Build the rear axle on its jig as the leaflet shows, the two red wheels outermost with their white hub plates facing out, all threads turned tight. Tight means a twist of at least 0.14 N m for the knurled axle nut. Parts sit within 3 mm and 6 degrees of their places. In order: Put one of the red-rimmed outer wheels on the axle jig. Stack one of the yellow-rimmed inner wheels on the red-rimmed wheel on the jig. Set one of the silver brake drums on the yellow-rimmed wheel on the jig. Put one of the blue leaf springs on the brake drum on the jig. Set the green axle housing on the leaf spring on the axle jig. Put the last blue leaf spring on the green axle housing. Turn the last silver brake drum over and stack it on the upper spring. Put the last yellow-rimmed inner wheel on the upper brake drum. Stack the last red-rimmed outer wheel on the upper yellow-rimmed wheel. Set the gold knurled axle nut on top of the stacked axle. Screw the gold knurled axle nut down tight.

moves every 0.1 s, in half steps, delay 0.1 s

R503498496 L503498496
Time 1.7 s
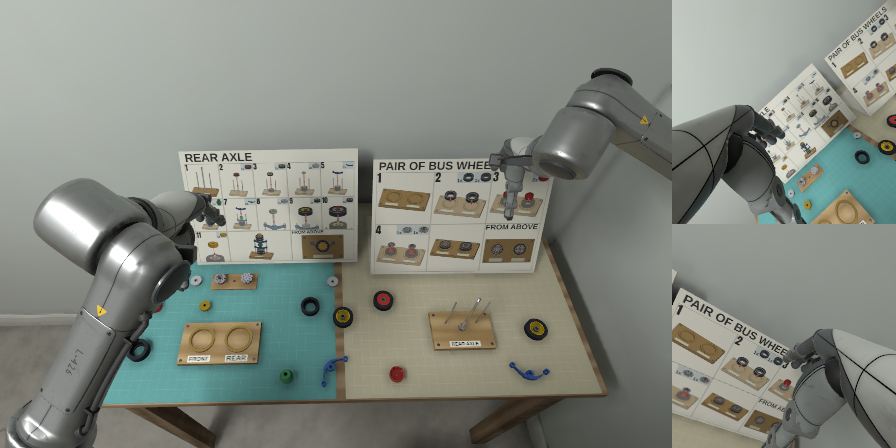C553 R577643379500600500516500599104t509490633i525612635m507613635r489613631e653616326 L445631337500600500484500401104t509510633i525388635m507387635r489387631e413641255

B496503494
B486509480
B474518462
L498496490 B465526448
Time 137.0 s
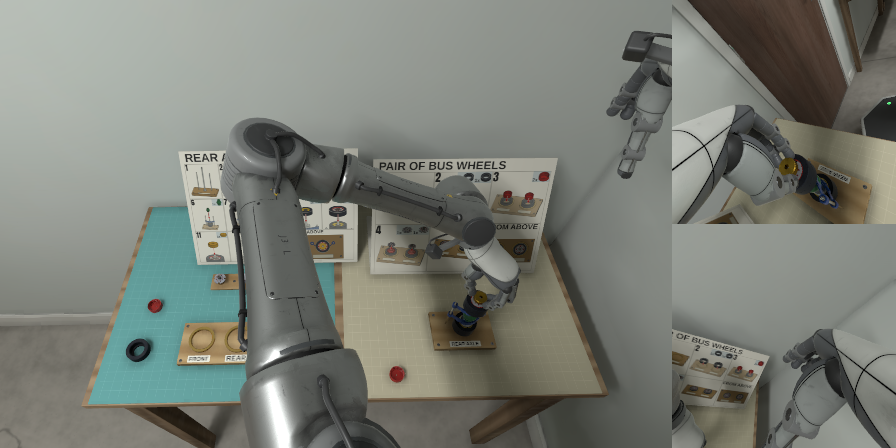C553 R591588353500600500540500592104t509490633i525612635m507613635r489613631e651560283 L570683343500600501423499564018t516465634i526431635m506432635r489454560e472596347

L505496497498608502500t500485495
L505496497500612502500t500486496e607526512
L505496495500612502500t500486496
L505496495502612502500t500486496e611512501
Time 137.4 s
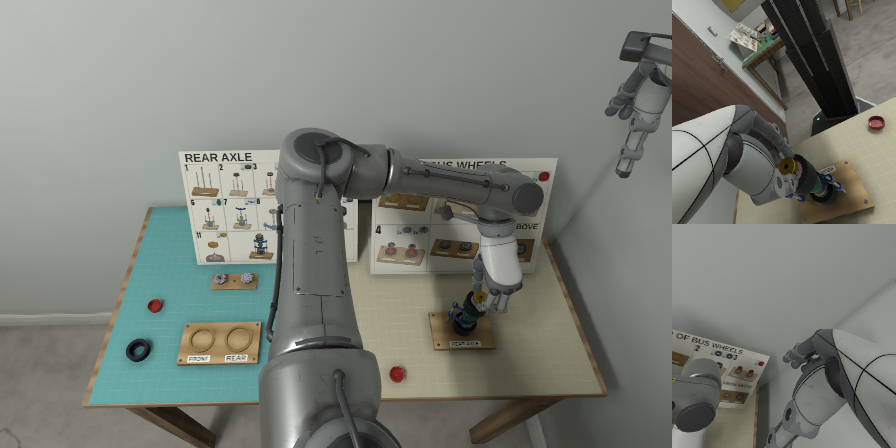C553 R591589353500600500540500592104t509490633i525612635m507613635r489613631e652560283 L570683343501600500489500599018t516465634i525430635m506432635r488454560e489603350

L505496495502614502500t500485495
L503496494502614502500t500486495e596500492
L503496494501600504500t500490497i499506498m500505498
L503496496501560504500t500498500i500501500m500501500
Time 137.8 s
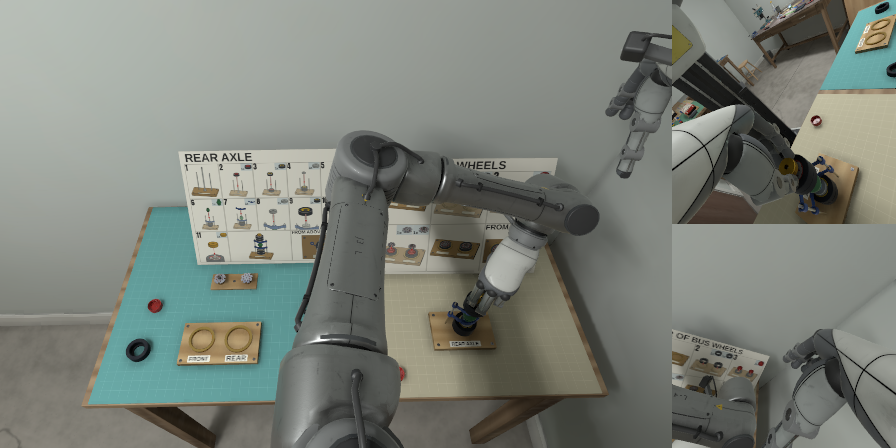C553 R591589353500600500540500592104t509490633i525612635m507613635r489613631e652560283 L570683343501600499565500576018t516465634i525431635m506432635r488454560e507604349

L503496496502510502500t500501500i500499500m500499500
L500498498502452500500e481498503
L498498500500408500500t500501500i499500500m500499500
L498498502500390500500t500501500i499500500
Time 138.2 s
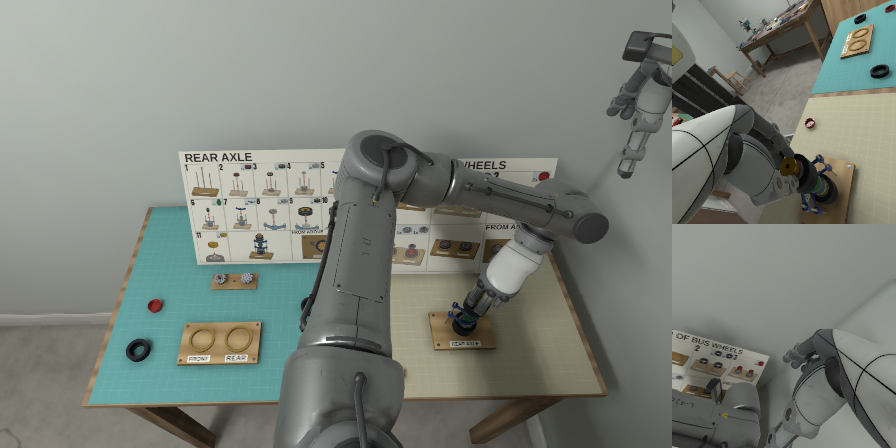C553 R592589353500600500540500592104t509490633i525612635m507613635r489613631e652560283 L571683343500600501559499581021t516467634i526428636m506431635r488454560e510604349

L496496499500388500500t499504500i500497500m500496500e417500503
L496498497498386500500i500496499m500496500
L496496497498386498500e404490495
L496498497500388498500t500502500i500499500r500502504
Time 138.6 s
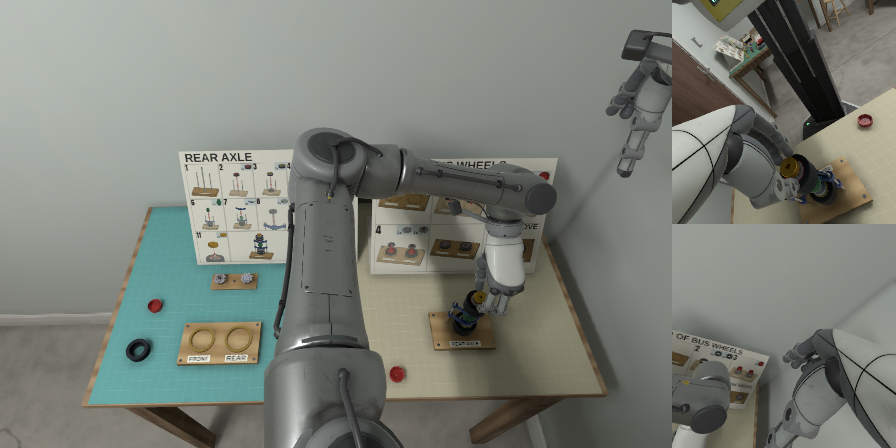C553 R591588353500600500540500592104t509490633i525612635m507613635r489613631e652560283 L571683343499600500481499598028t515470634i525425635m506427636r488454560e493603350

L496496497500390498500t500502500i500501500m501499500r501501506e409470488
L496500497501400496500i500502500r501501506
L498498498501410496500r500501506e451448487
L499496496501420496500r500501505
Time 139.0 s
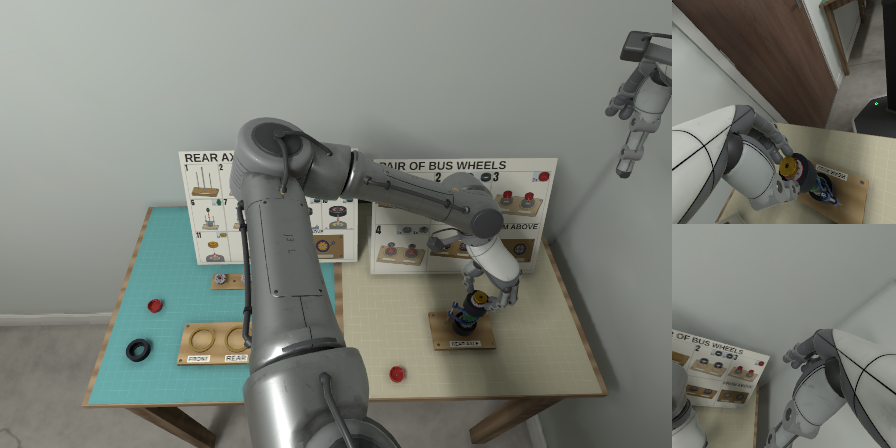C553 R591588353500600500540500592104t509490633i525612635m507613635r489613631e651561283 L570683343498600501418498558031t515472634i525425635m507426636r489455566e475597348

L499496492500428498500r500501504e459502490
Re501494504 L502496488498434498500e440574485
L500500490501432496500e437622476
L497504493502416498500
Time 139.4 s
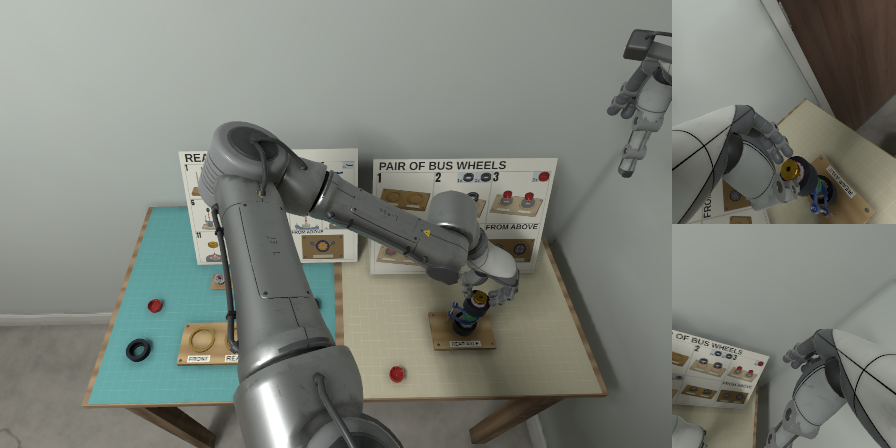C553 R592589353500600500540500592104t509490633i525612635m507613635r489613631e652560283 L570683343498600499400498510031t515473634i525426635m507426636r489457571e466596345

L499500496502398498500
L503498496503390496500
L505498495504388499500t500499500i500501500m500502499
L505498495504386501500t501496500i500504500m500506499e577588502
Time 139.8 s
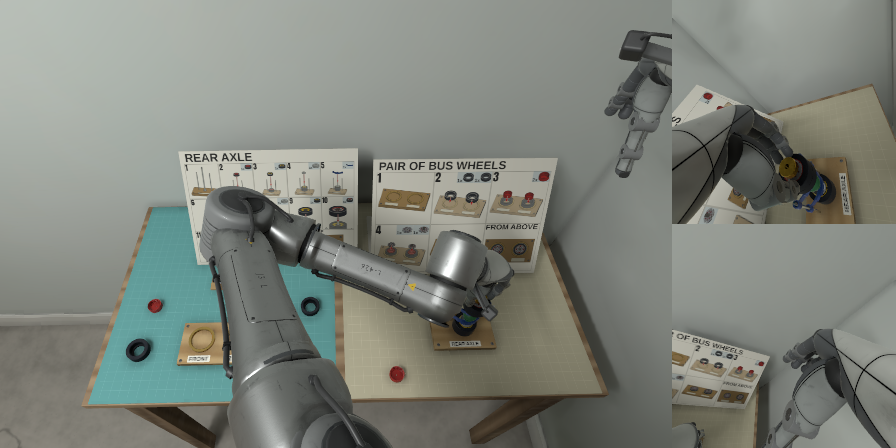C553 R591588353500600500540500592104t509490633i525612635m507613635r489613631e652560283 L569683342500600499419499441031t515473634i525426635m507426636r489457571e460622340

L505498497504394501500m500505500
L503498496504432501500t501496500i500504500m500504500
Lt501497500i500504500m500504500
L499498496502494502500t500501500i500504500m499500500
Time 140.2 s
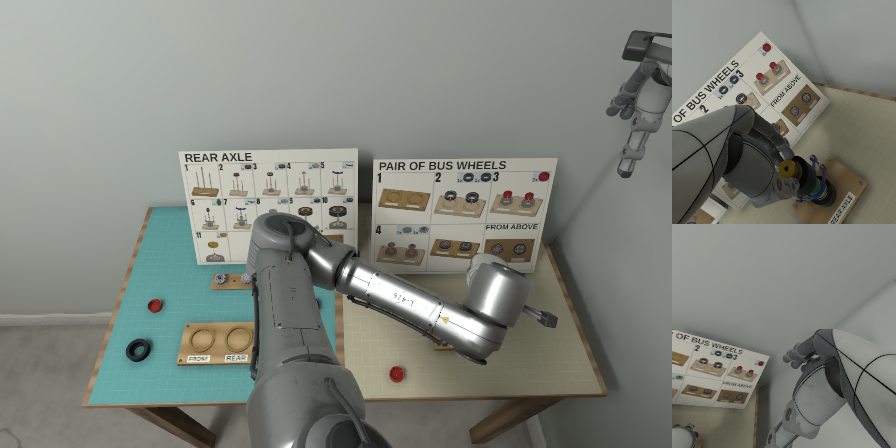C553 R592589353500600500540500592104t509490633i525612635m507613635r489613631e651560283 L570683342501600500468500405022t515469634i525430635m507431635r489457571e474637339

Lt500498500i500501500m500501500
Lt501491498i499503499m500504498r500500498
L501498496500508500500t501491498r500500497
L500498498500546500500t500493498r500500497
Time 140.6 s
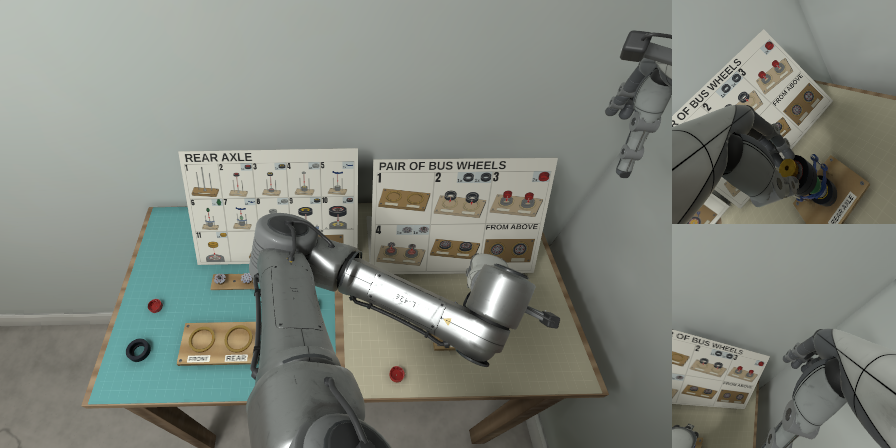C553 R591588353500600500540500592104t509490633i525612635m507613635r489613631e651560283 L570683342500600500468500405020t516467634i525431635m507431635r489457570e475637340

L500500498500588500500t500492498i500504499m500504499r500500497e425436501
L498498498500608500500t500491497i500505498m500505498r500500497
L498498500500612500500t500489497r500500497
L500498500498610498500t500488496i499506498m500507497r500499497
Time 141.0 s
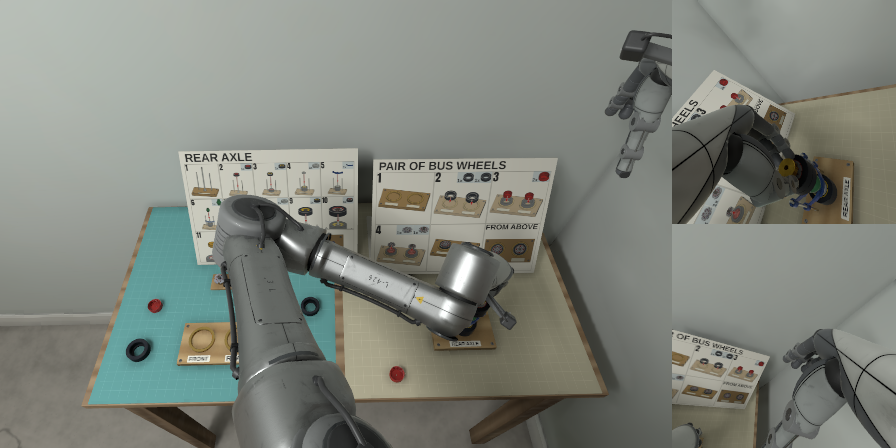C553 R591588353500600500540500592104t509490633i525612635m507613635r489613631e652560283 L569683342498600500419499442019t516466633i526431635m507431635r489457566e463626340

L502498498496606497500t500487496i498507498m500508497r500499497e501386520
L502498500496594497500t500487496r500499497
L502496500498580498500t500486496m500507498r500499497
L500496502500572500500t500486496
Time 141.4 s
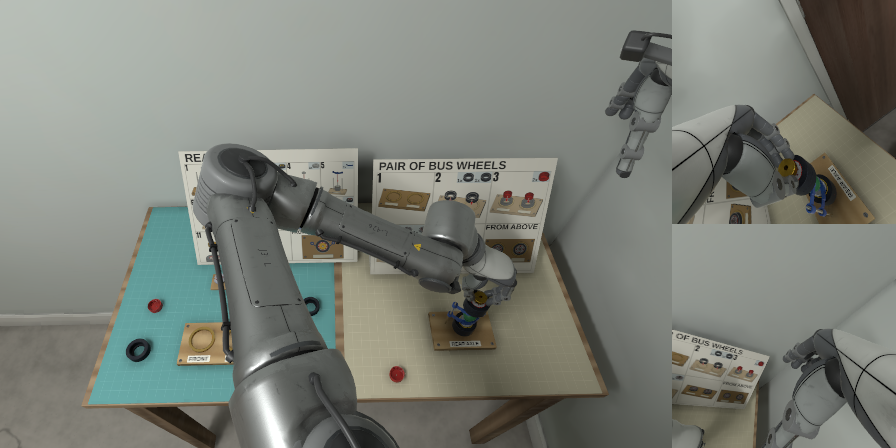C553 R591589353500600500540500592104t509490633i525612635m507613635r489613631e652560283 L570683343499600500401499512018t516466633i525432635m507433634r489455562e462604343

L502498502500574500500t500486496r500499498e550490516
L502498500500580502500t500487496r500498499
L502496498498590502500t500487496i499509497
L504498499498600502500t500488496
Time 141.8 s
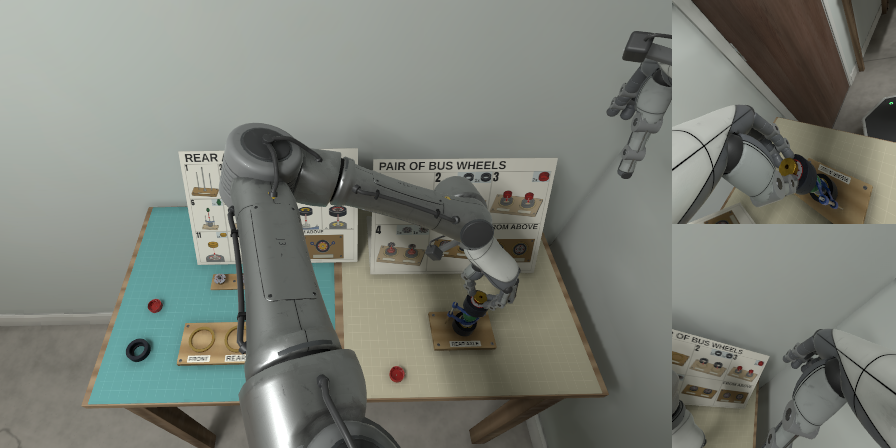C553 R591588353500600500540500592104t509490633i525612635m507613635r489613631e651560283 L570683343500600501422499563018t516466633i525431635m507432635r489453560e471598346

L505498497498608502500t500488496e599536515
L505496497500612502500t500488496i499508498
L505496497500612502500t500488496e614516507
L503498496502612502500t500488496e611504503
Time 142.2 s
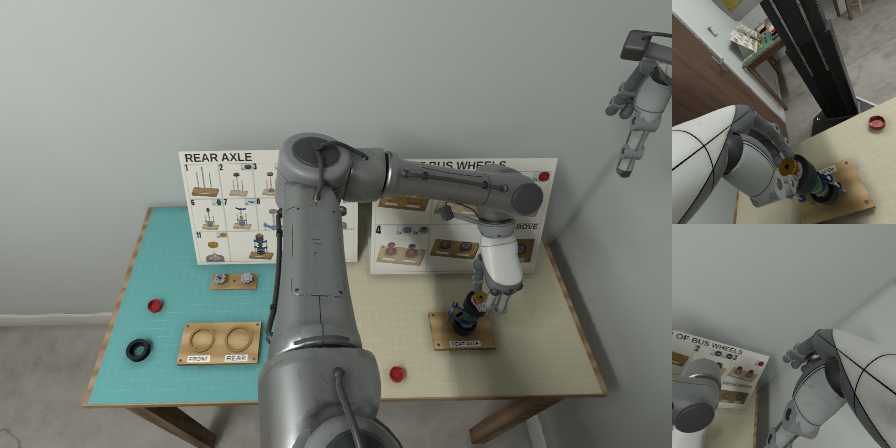C553 R591589353500600500540500592104t509490633i525612635m507613635r489613631e652560283 L570683343501600500490500599018t516466633i526431635m507432635r489453560e488605349

L503496496502614502500t500488496e606488498
L503496496501614504500t500488496
L503496496503600505500t500492498i499505499m500505498
L503496496504560503500t500498500i500501500m500501500e548500493
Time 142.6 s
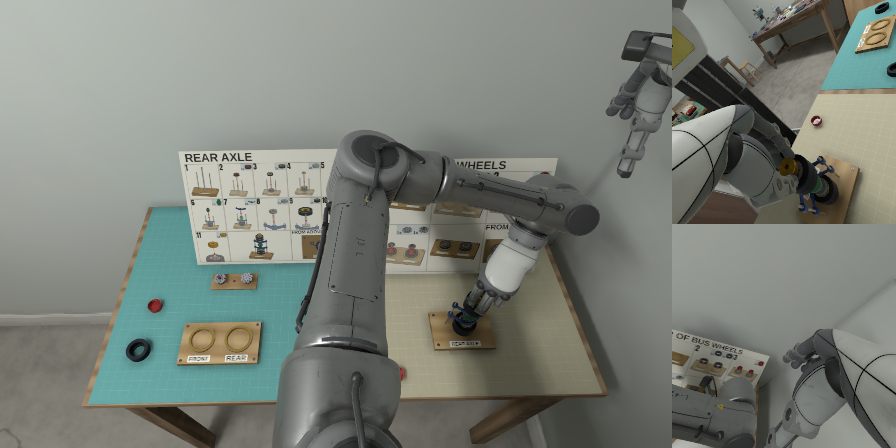C553 R592588353500600500540500592104t509490633i525612635m507613635r489613631e651560283 L571683343501600499565500576018t516466633i526431635m507432635r489453560e508604349

L500498498502510502500t500501500i500499500m500499500
L500498500502452502500
L498498500502408500500t500501500e450506507
L498498502500390500500t500501500i500500499m500499500
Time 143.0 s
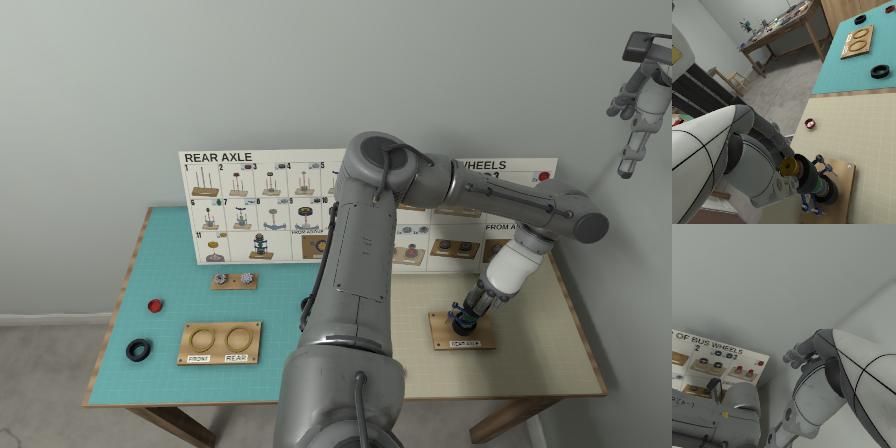C553 R592588353500600500540500592104t509490633i525612635m507613635r489613631e652560283 L571683342500600500559500581021t516467633i526429635m507431635r489453560e511604349

L496496501500388500500t500503500i500498500m500497500e417502503
Re499506504 L496496499500386500500t500502500e407492500
L496496497500386498500
L496498497498386498500m500499500r500501501e400484491
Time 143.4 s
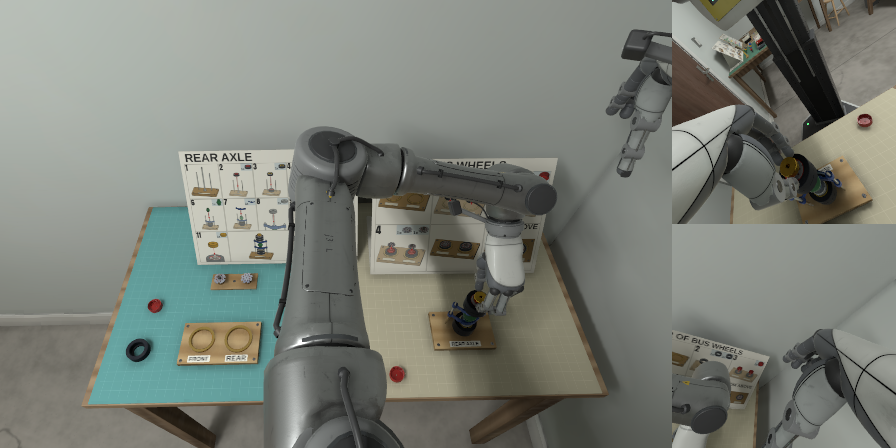C553 R591589353500600500540500592104t509490633i525612635m507613635r489613631e652560283 L570683343499600501481499598026t515469633i526427635m507428635r489453560e494603350

L496496497501390496500t500502501m500498500r500502505
L496498497500402498500r500503507
L499498496500412498500t500502501i499499500r500503507e455450489
L501498496501420496500t500502500r500501506
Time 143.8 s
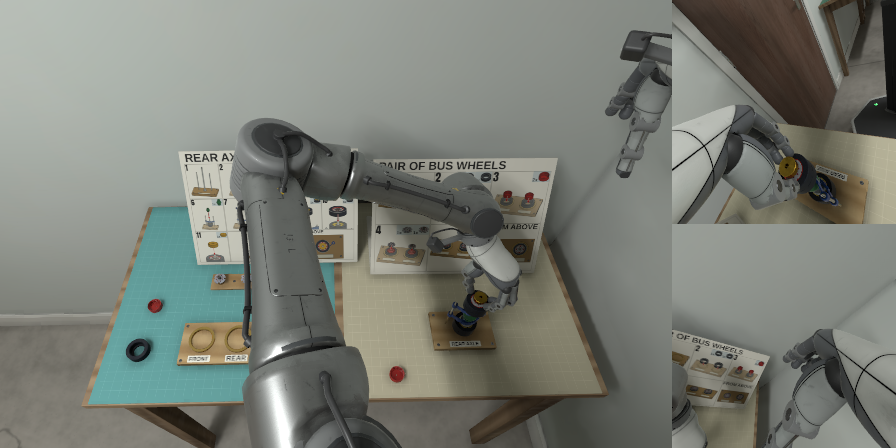C553 R591588353500600500540500592104t509490633i525612635m507613635r489613631e652561283 L570684343498600500419498558029t515471634i526427635m507426635r489456566e475597348

L501496492501430496500e461496488
Re498512502 L500498488500436498500e440566483
L499498492500432498500r500500501e435616476
L499498496502418498500
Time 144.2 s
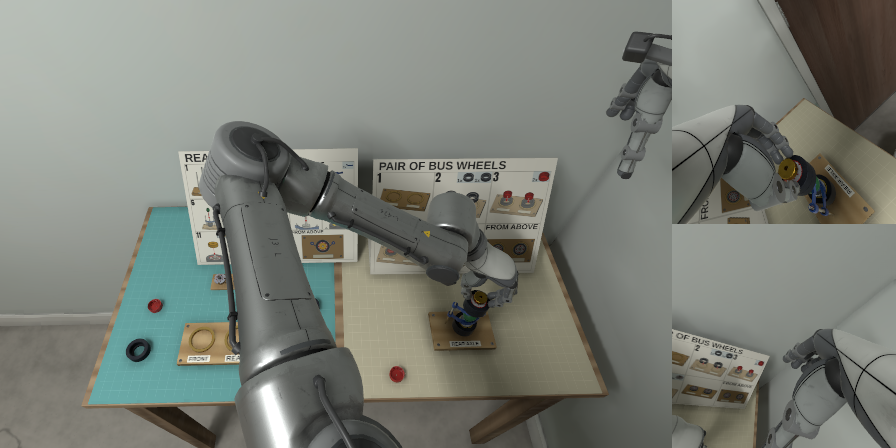C553 R592588353500600500540500592104t509490633i525612635m507613635r489613631e651561283 L570683343498600499401498511031t515473634i525426635m507426635r489456570e466596345

L499500496502402498500
L503498496505390497500
L505496495505386497500t500499500i500501500m500501500
L505496495504386499500t501496500i500505500m500505500e573590501
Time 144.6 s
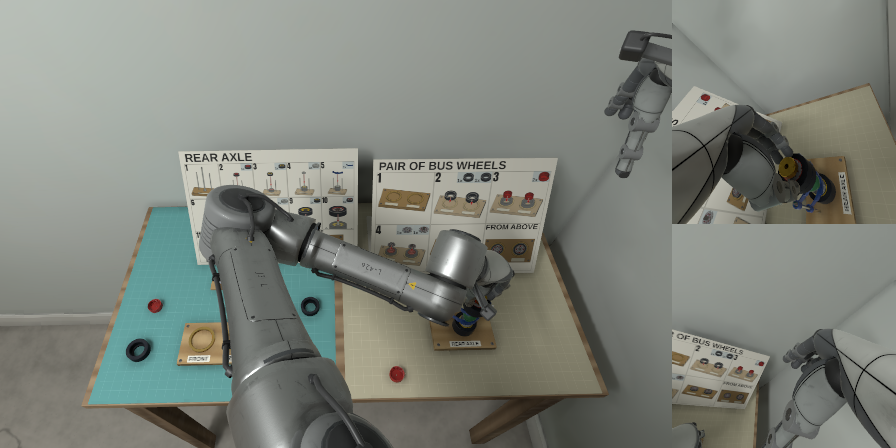C553 R591588353500600500540500592104t509490633i525612635m507613635r489613631e652561284 L569683342499600499418499442031t515473634i525426635m507426635r489456571e460621340

L505496497504392501500
L503496496504428501500t501496500i500505500m500505500
L501496496504470503500t501497500i500505500m500505500
Lt500500501m500501500
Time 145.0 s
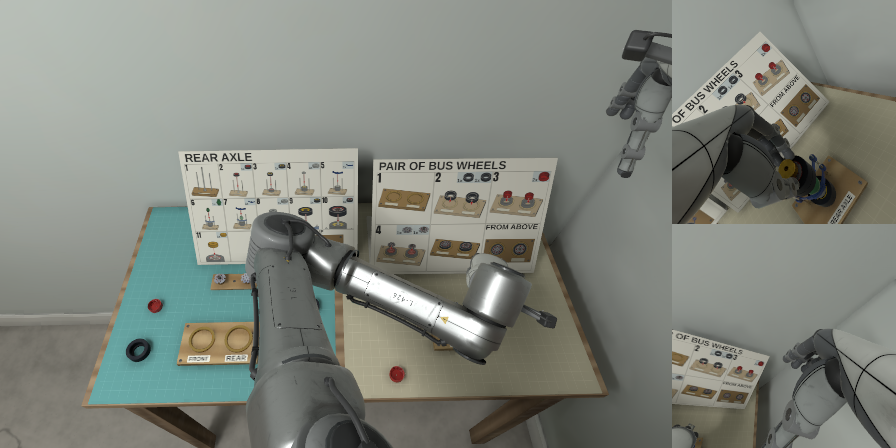C553 R592588353500600500540500592104t509490633i525612635m507613635r489613631e651561284 L570683342501600499467500406022t515469634i525431636m507431636r489456571e474637339

Lt500496499i500502499m500503499
L501498496500504500500t501489497i499505498m499506497r500500497
L500500498500540500500t501484495i498508497m499508496
L500498498500584500500t501486495r500500497e425438501
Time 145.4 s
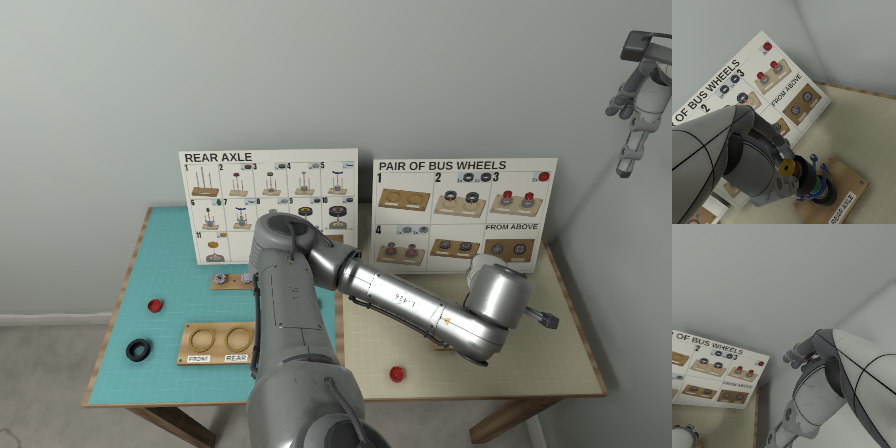C553 R591588353500600500540500592104t509490633i525612635m507613635r489613631e651561284 L570683342500600500464500407019t516467634i526432635m507432635r489456569e475637340

L498498500500608500500t501485495i499509497m500508497r500500497
L498498500498612500500t501485496r500500497
L498498500498610498500t501485496r500500497e462402508
L500498500498608498500t500485496r500499497
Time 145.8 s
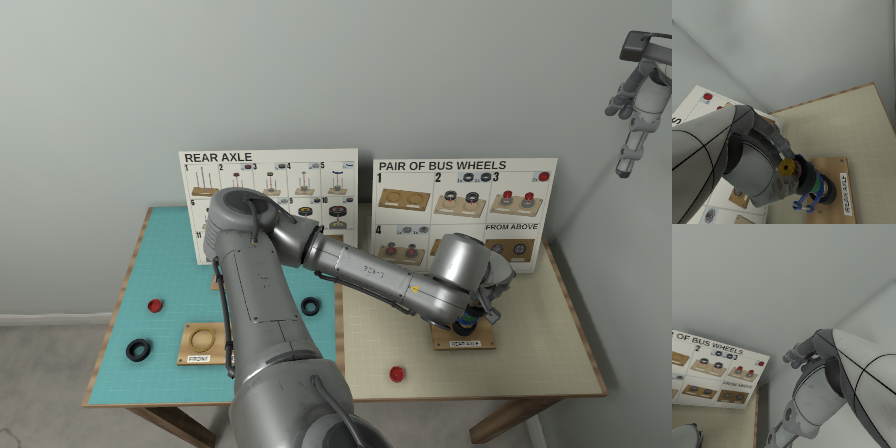C553 R591588353500600500540500592104t509490633i525612635m507613635r489613631e652561283 L570684342498600500409498458018t516466633i526432635m506432635r489456566e461622340

L500496500498596498500t500485496r500499497
L500496500498580498500t500485496r500499497
L502498502498572500500t500485496
L501498504500574500500t500485496r500499498e552480516
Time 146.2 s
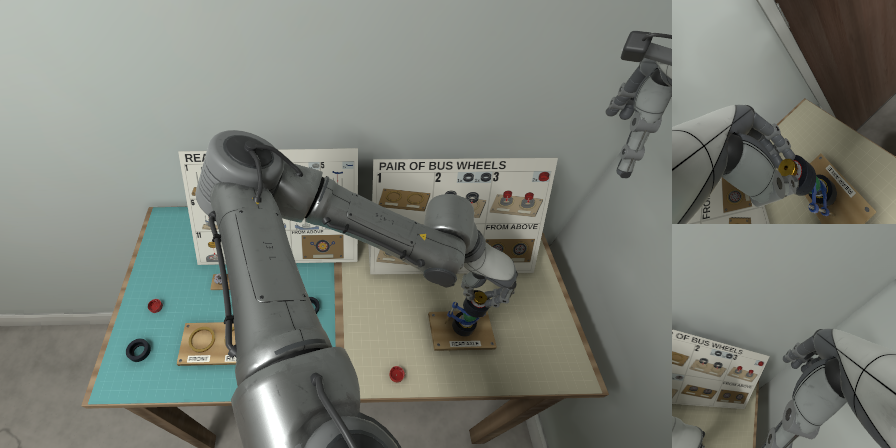C553 R592588353500600500540500592104t509490633i525612635m507613635r489613631e652561283 L570684343500600500403500523018t516466634i526432635m506433635r489455562e464600344

L502496502500580500500t500485496i498509498
L502496500498588502500t500486496r500498499
L504498499498600502500t500486495i498511497
L505498497498608502500t500487496e595534516
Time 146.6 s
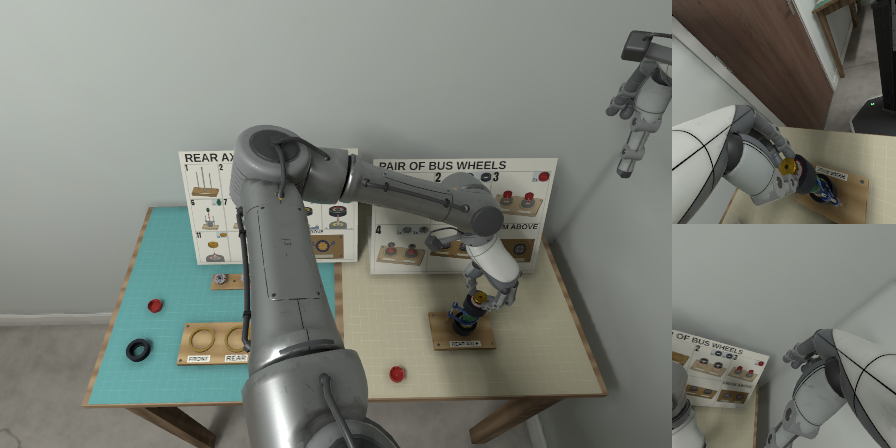C553 R591588353500600500540500592104t509490633i525612635m507613635r489613631e651561283 L570683343500600501433500574018t516465634i526431636m506432635r489454560e474600347

Re500500500 L505496497500612502500t499487495
L505496497502612502500t499486496
L505498497502614502500t499486496i498510497
L505498497502614502500t499486496e610500497
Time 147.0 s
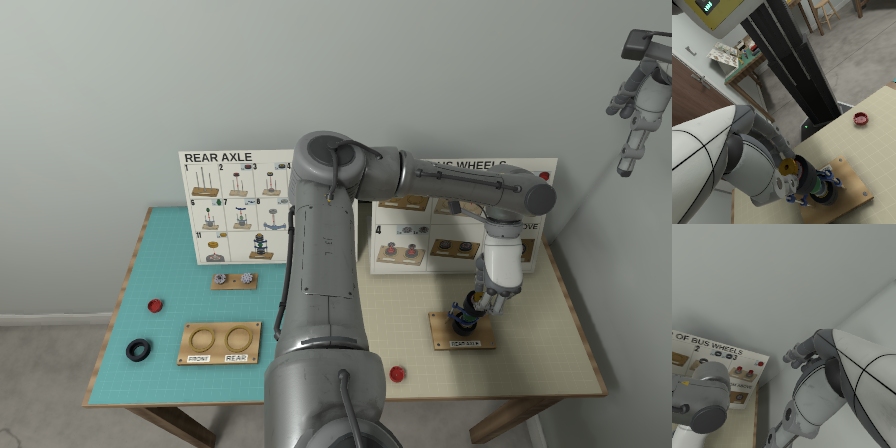C553 R592588353500600500540500592104t509490633i525612635m507613635r489613631e651560283 L570683343501600500508500600018t516466634i526432635m506433635r489453560e493605350

L505496497502612502500t499486495
L505496497502602502500t499490497i499507498m500505498e580490492
L503498496502566502500t500497499i500502499m500502499
L502496498502516502500t500501500i500499500m500499500
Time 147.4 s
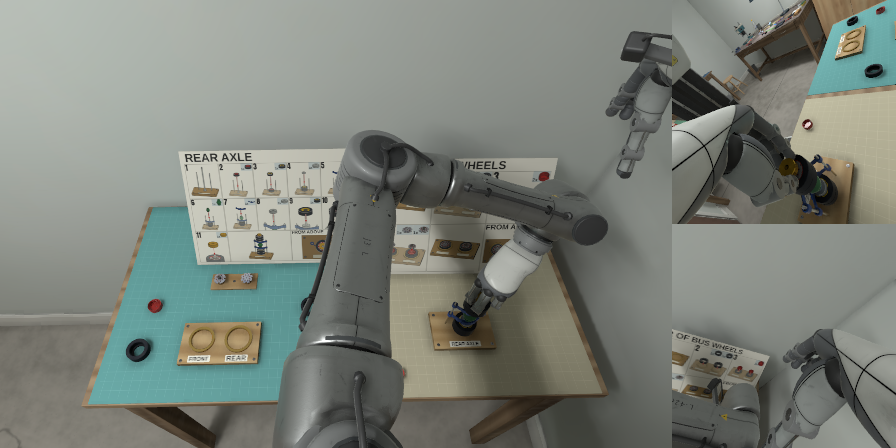C553 R591589353500600500540500592104t509490633i525612635m507613635r489613631e652560283 L571683343501600499574500567018t516466634i527431636m506432635r489453560e510604349

L502496498502456502500
L500498500502412500500t500501500i499500500e455504505
L498498500500392500500t500501500i499500500m500499500
L496498499500388500500t499504500i500498499m500497499e417504503
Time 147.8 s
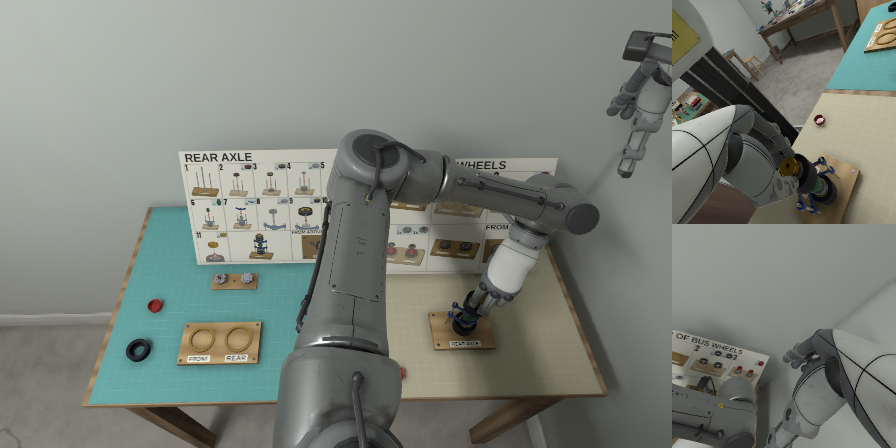C553 R592588353500600500540500592104t509490633i525612635m507613635r489613631e651561283 L571683343500600501543500590021t516467634i527429636m506431635r489453560e508604349

L496498499500386498500i500497499m500495499e407496502
L496498499500386498500m500497500
L496498497498386498500i500498500r500501501e402486491
L498494500499390496500t500501500m500499500r500502505
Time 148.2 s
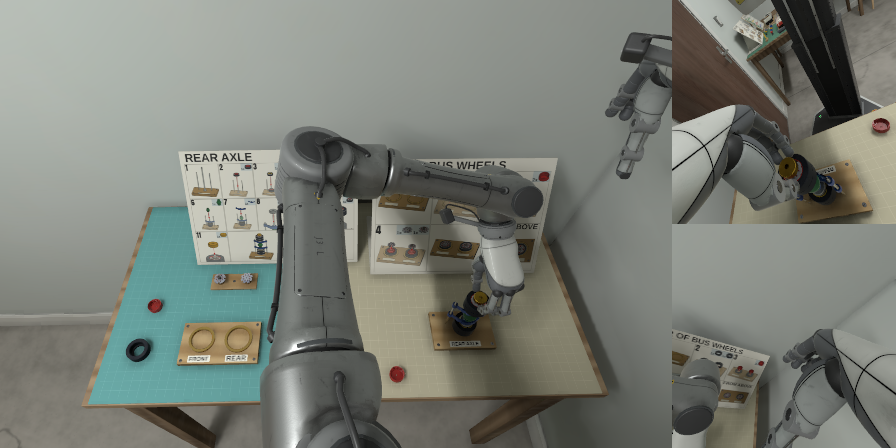C553 R591588353500600500540500592104t509490633i525612635m507613635r489613631e651561283 L570684343499600501463499593029t515471634i526426635m506427635r489453560e489603350

L496498497501402496500i499500500m500499500r500503507
L497498495500414498500t500501500r500503507e453454489
L499498496500420498500r500501506
L501498494500428498500e467480489
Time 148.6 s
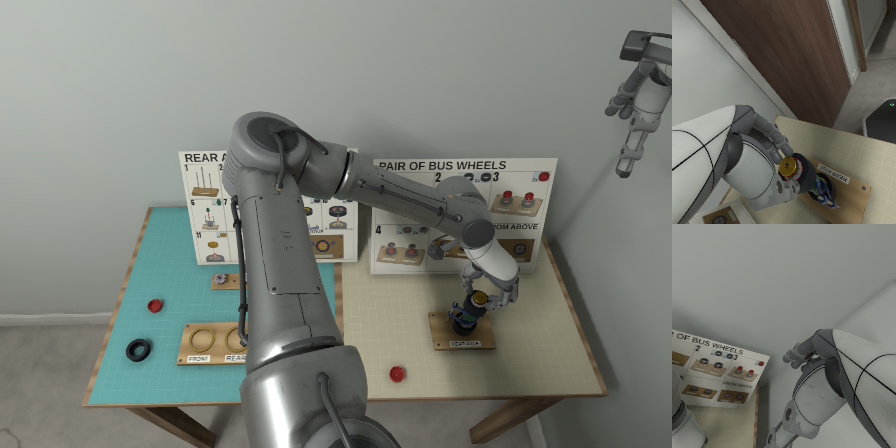C553 R591588353500600500540500592104t509490633i525612635m507613635r489613631e652560283 L570683344498600500412498548030t515472634i526426635m506426635r489457568e473594347

L502498488501436496500e446552486
Re500500502 L500496490501436496500t500501501r500500501e433606478
L497498495502422498500e441626473
L497504495502404498500
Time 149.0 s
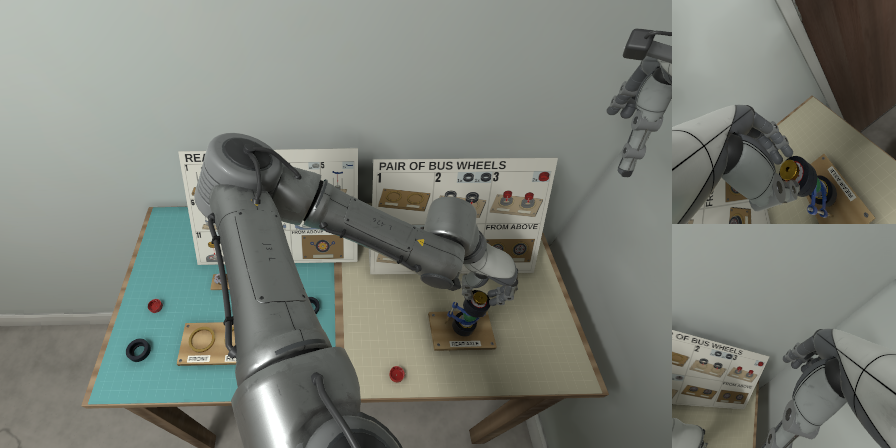C553 R591588353500600500540500592104t509490633i525612635m507613635r489613631e652560283 L570683343499600499400499500031t515473634i525426635m506426635r489456571e463600344

L503498496504392499500
L505496497504388499500t500498500i500499501
L505496495504386499500t501495500i500503501m500503501e567592498
L505498495502388500500t501494499i500504500m500504500
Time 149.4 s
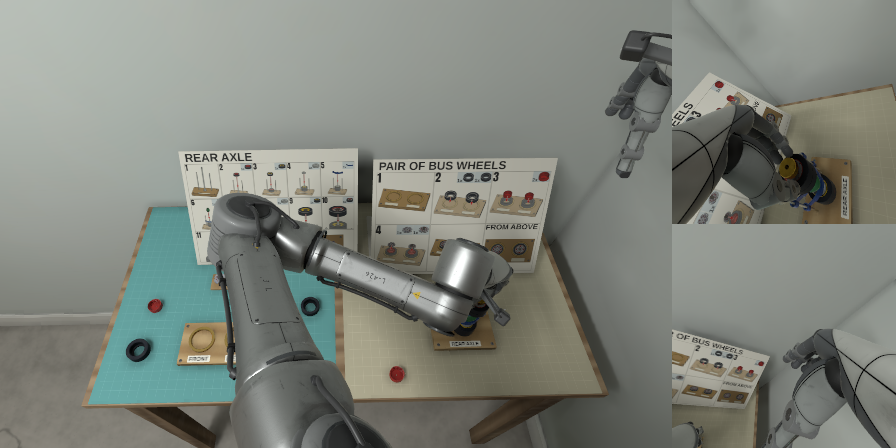C553 R591588353500600500540500592104t509490633i525612635m507613635r489613631e652560283 L569683342500600499429499430031t515472635i525425636m506426635r489456571e462625340

L503498494504420501500t501494500i500507500m500504501
L501496496504464503500t501496500i500507500m500505500
L498498498504490503500t500501500i500505500m500505500
Lt500495498i499502498m500502498
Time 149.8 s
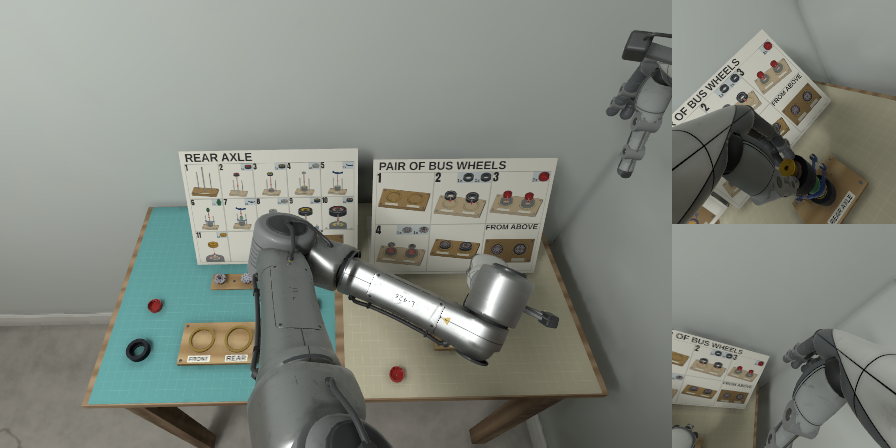C553 R592588353500600500540500592104t509490633i525612635m507613635r489613631e651560283 L570683342500600499468500405021t515468635i526431636m506431636r489456571e474637339

Lt501488496i499504497m500503497r500500497
L501498496500502500500t502482494i499507497m500506497
L500496498500532500500t501484495r500500497e469472503
L500496500500576500500t501485496r500500497
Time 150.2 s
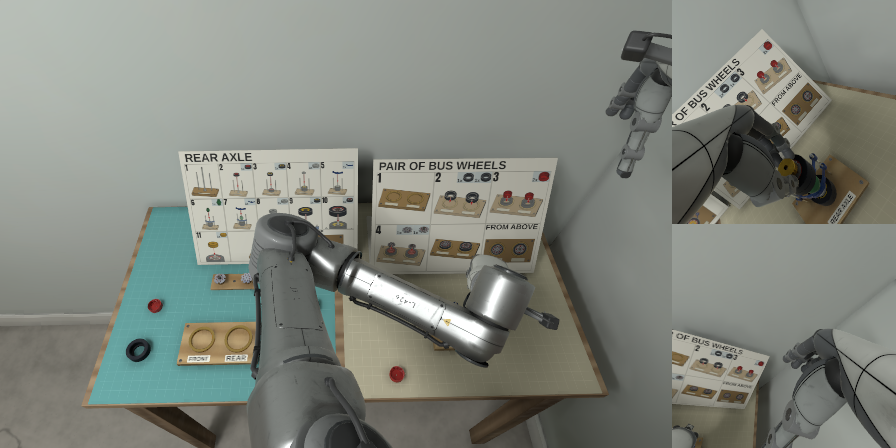C553 R592588353500600500540500592104t509490633i525612635m507613635r489613631e651560283 L570684342500600500465500406018t516466633i526432635m506431635r489456568e475637339

L498498500500604500500t501485496r500500497
L498498500500612500500t501485495r500500497e431412502
L500498500498612498500t501485495i498507498r500499497
L502498500496610497500t501486496r500499497
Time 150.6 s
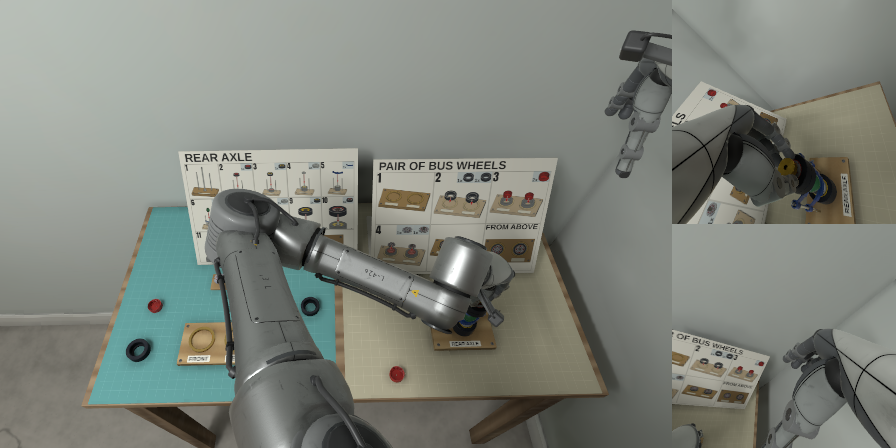C553 R591588353500600500540500592104t509490633i525612635m507613635r489613631e652560283 L569684342498600501411499454018t516466634i526432635m506431635r489456565e461623340

L502496500498598498500t501485496r500499497
L502496500498582498500t501485496r500499498
L502498502498572500500t501485495r500499498
Re498502502 L502498502500570500500t501485495r500499499e556456519
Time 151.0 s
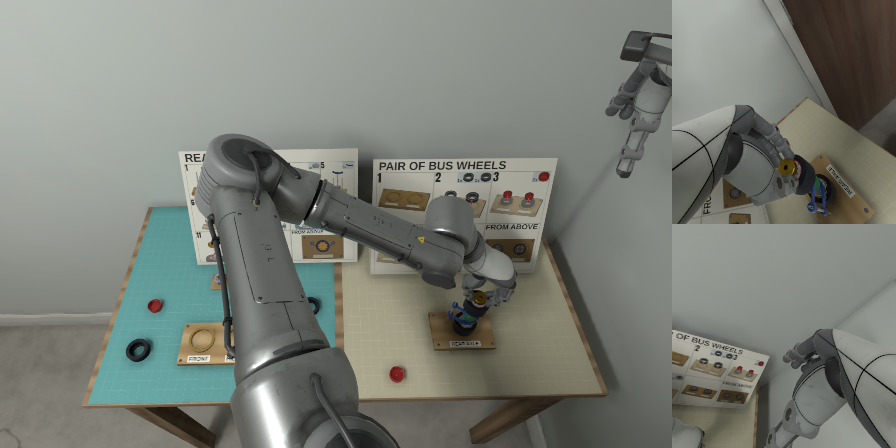C553 R591588353500600500540500592104t509490633i525612635m507613635r489613631e652560283 L569684343499600500402499520018t516466634i525432635m506432635r489455561e464601344

L502496502500578500500t501485495r500499499e544520515
L504496499498586500500t500486496i499509498
L504496499498596500500t500487496e570540517
L505496497500606502500t500486496
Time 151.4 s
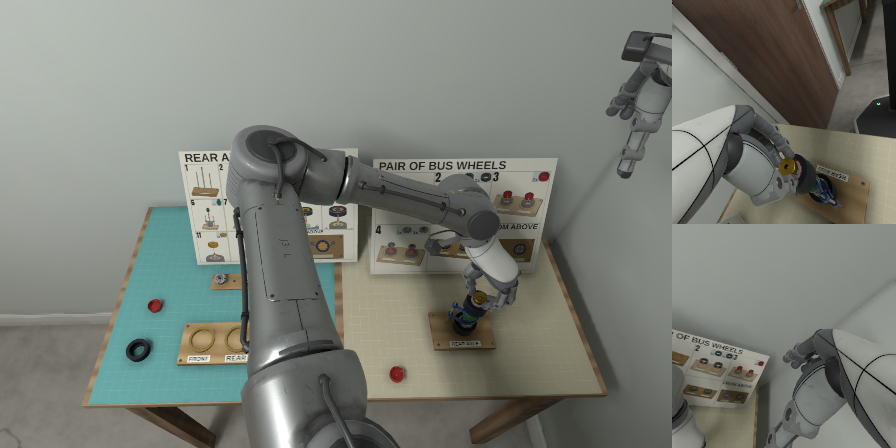C553 R591588353500600500540500592104t509490633i525612635m507613635r489613631e651561283 L570684343501600501429500571018t516465633i526431635m506432635r489454560e473600347

L507496497500612502500t500487496i498510497
L505498495500612502500t500487496e612518509
L505498495500612502500t500487496
L505496495502614502500t500486495e611492499
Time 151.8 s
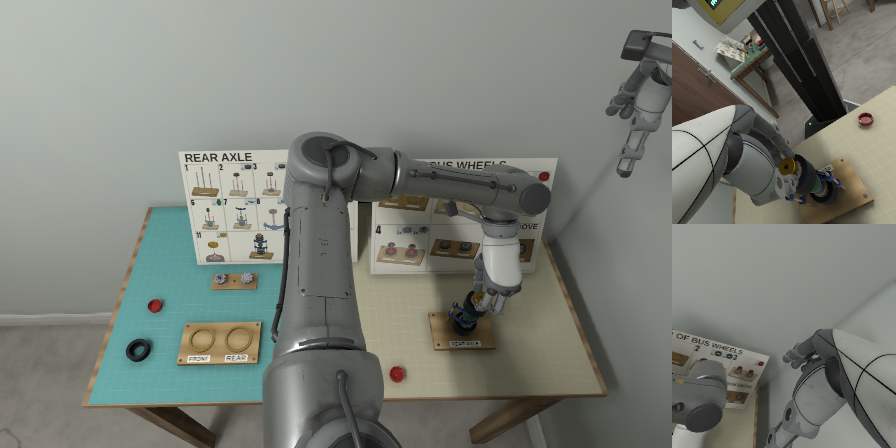C553 R591588353500600500540500592104t509490633i525612635m507613635r489613631e651560283 L570684343502600500502500600018t516465634i526431635m506432635r489454560e491605350

L505496495502614502500t500486495
L505496495502610502500t500488496i499507498m500505498e588492491
L503496496502576502500t500495499i499503499m500502499
L503496496502532502500t500501500i500501500m500500499
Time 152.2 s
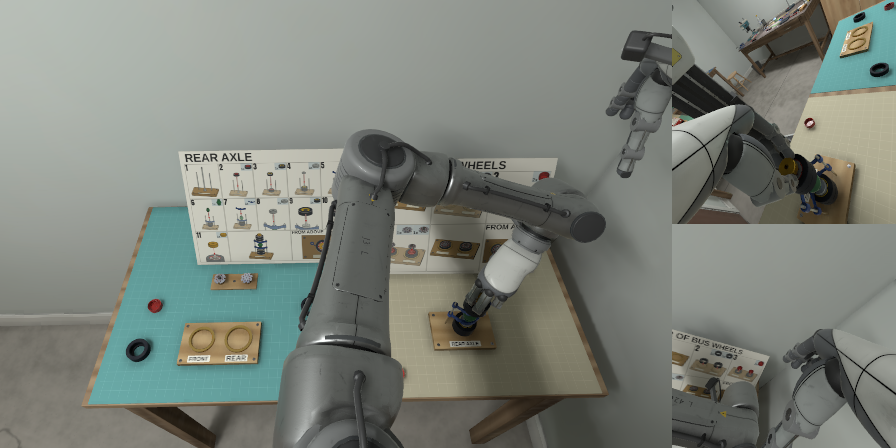C553 R592588353500600500540500592104t509490633i525612635m507613635r489613631e651560283 L571684343501600499572500569018t516465633i526430635m506432635r489454560e510604349

L500498498502474502500i499500500m500499500
L500498498502424500500t500501500i500500499
L498498500500396500500t500501500i500500499m500499500e438504507
L496498499500388500500t500503500i500499500m500498500
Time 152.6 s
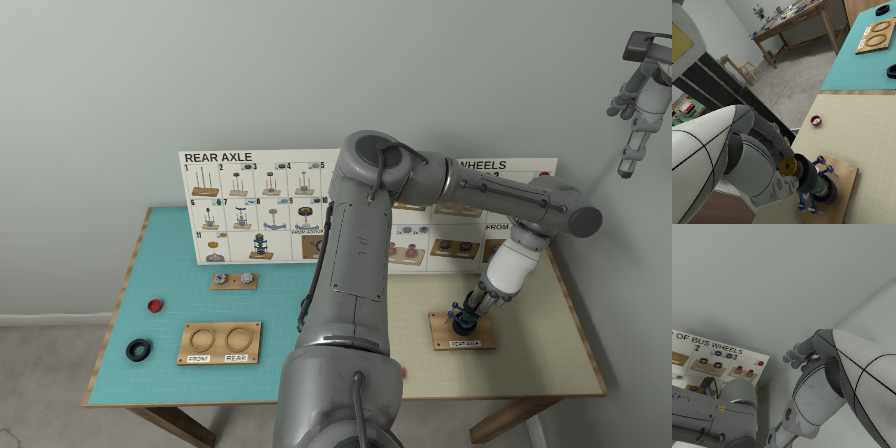C553 R592588353500600500540500592104t509490633i525612635m507613635r489613631e652560283 L571684343500600500549500587022t516467634i526429635m506430635r489454560e509604349

L496498499500386500500t499504500i500497500m500496500e411496503
L496496499498386498500m500497500
L496498497498388498500r500501503e400484493
L496498497500390498500t500501500m500499500r500502506
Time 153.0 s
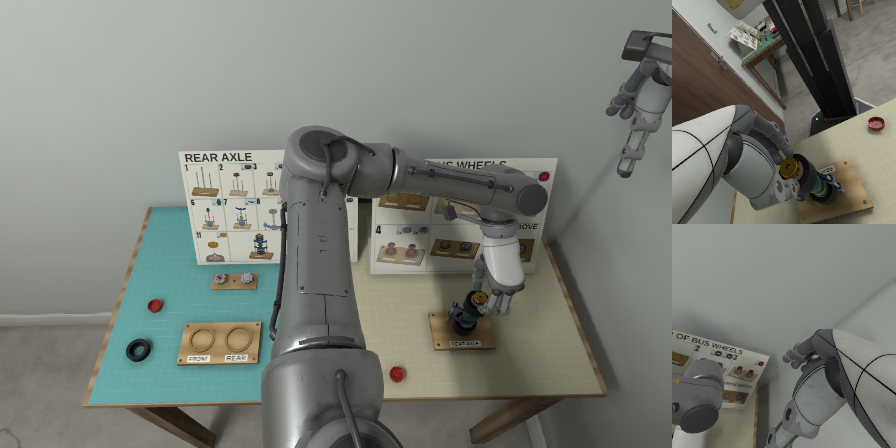C553 R592588353500600500540500592104t509490633i525612635m507613635r489613631e652560283 L570683343499600500469499595028t515471634i526426635m506427635r489454560e490602350

L496498497500398498500t500501500r500502508
L499498496501410496500r500502507e443458487
L498498498503418496500t500501500r500501505e467438489
L499498496501428496500e473462490
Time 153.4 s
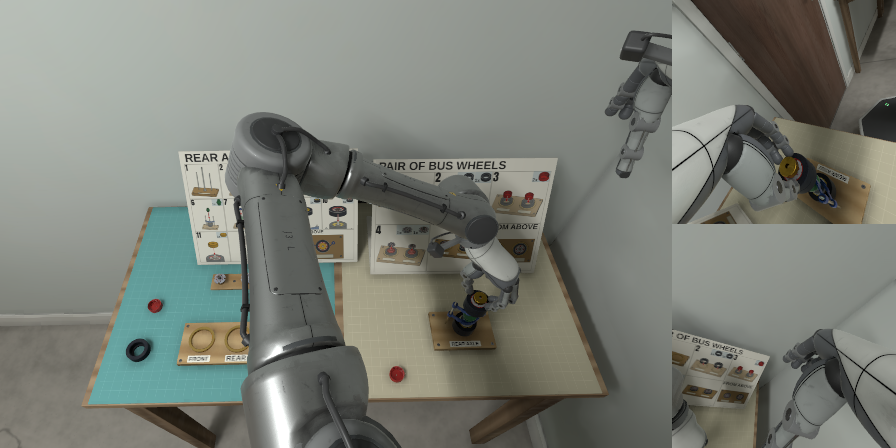C553 R591588353500600500540500592104t509490633i525612635m507613635r489613631e652560283 L570684343498600500414499551030t515472634i526426635m506426635r489457569e474595347

L500498490499436496500e451530488
Re499504504 L500498488500438498500r500500501e436590482
L497500491502430498500e441618477
L497504493502412498500e456632473
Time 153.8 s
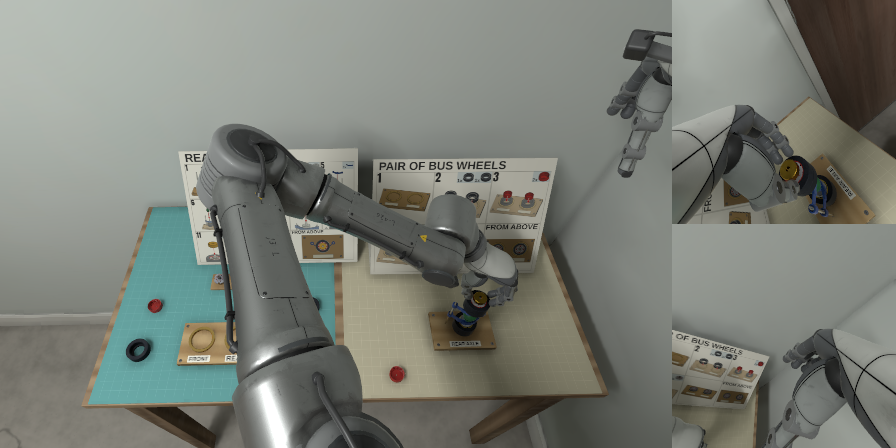C553 R591589353500600500540500592104t509490633i525612635m507613635r489613631e652560283 L570684342498600499400498505030t515472634i526426635m506426635r489457571e465597345

L501496496502398498500
L503498494504390499500
L505498495504388499500t500499500i499502500m500502500
L505498495504386501500t500497500i499504500m500504500
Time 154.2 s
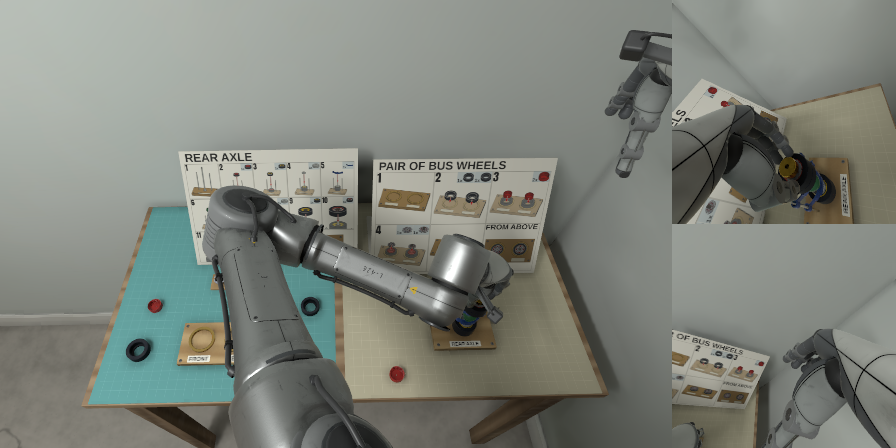C553 R591588353500600500540500592104t509490633i525612635m507613635r489613631e652561283 L569683342500600499423499436030t515472634i526426635m506426635r489457571e461622340

L503498496504404501500i500504500
L503498496504446501500t500497500i500504500m500504500
Lt500498500i500504500m500504500
Lt500497500i500504500m500504500
